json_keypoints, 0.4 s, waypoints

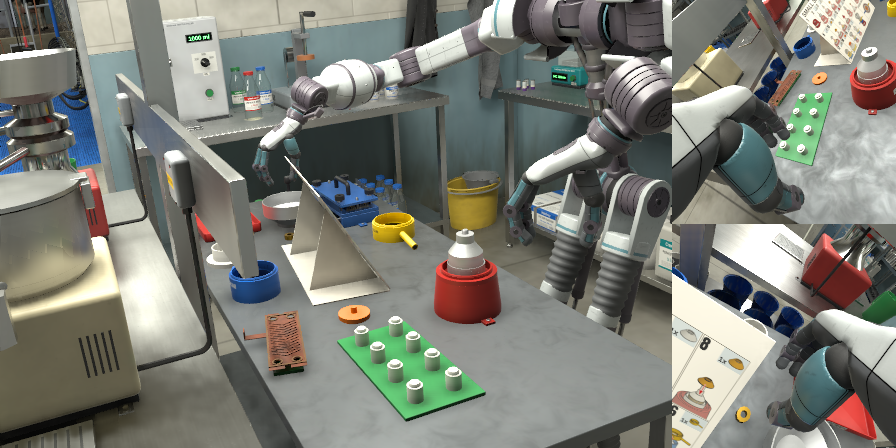R 691 -487 194, 0 0 -100, 99 -12 0, 48, tips 21 24 153, 34 92 155, 9 93 155. L 569 540 305, 1 0 -100, -65 76 -1, 69, tips 21 -13 153, 34 -102 155, 9 -103 155. Base. Camera 1265 1349 716, -35 -88 -34, -91 40 -9
{"right": {"points": [691.3, -487.4, 313.6, 657.5, -483.1, 193.6, 725.2, -491.7, 193.6], "thumb": [21.4, 23.8, 153.2], "index": [33.8, 91.9, 154.7], "middle": [8.7, 92.8, 154.5]}, "left": {"points": [567.8, 540.0, 425.2, 540.0, 573.7, 304.9, 597.5, 505.6, 305.5], "thumb": [21.1, -12.9, 153.0], "index": [33.6, -102.3, 154.8], "middle": [8.6, -102.5, 154.8]}, "base": [0.0, 0.0, 0.000]}

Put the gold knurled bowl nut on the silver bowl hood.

{"right": {"points": [687.2, -488.8, 182.1, 653.9, -484.4, 62.0, 721.5, -493.5, 62.3], "thumb": [21.3, 23.5, 153.2], "index": [33.7, 91.9, 154.8]}, "left": {"points": [567.6, 540.2, 424.5, 539.4, 574.1, 304.2, 597.3, 505.6, 304.8], "index": [33.6, -102.5, 154.8], "middle": [8.5, -102.8, 154.8]}, "base": [-0.2, -0.2, 0.000]}
